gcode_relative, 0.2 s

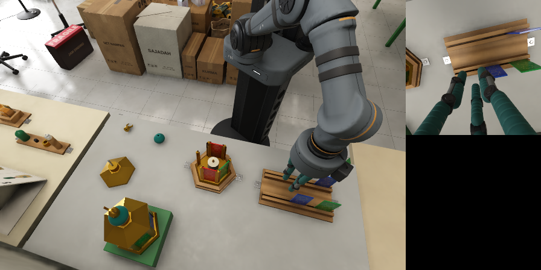R 397 441 131, -1 0 -100, -88 48 1, 26. Base. Camera 737 443 718, -37 -42 -83, -73 69 -2

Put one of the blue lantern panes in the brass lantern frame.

G91 G1 X-7.0 Y32.2 Z-3.2
